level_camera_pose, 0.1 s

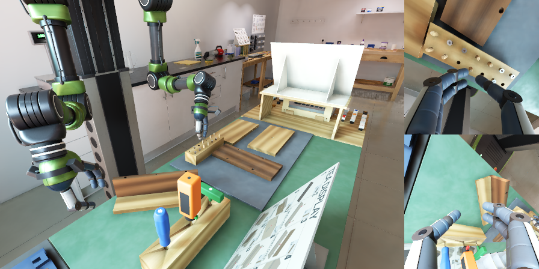R -279 376 407, 23 92 33, -3 -34 94, 39, tips 0 -29 146, 12 28 147, -12 27 147. L -9 439 839, 0 100 -1, -26 -1 -97, 13, tips 0 15 145, 12 -14 147, -12 -14 147. Base. Camera 534, -1 46 89, 100 1 0
R430594352523592533497466594039t500500500i500500500m500500500 L498610460500600499474499403013t500500500i500500500m500500500 B500500500

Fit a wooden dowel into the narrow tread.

R430594352523591533497466594039t500501500 L498610460500600500474500403013i500499500
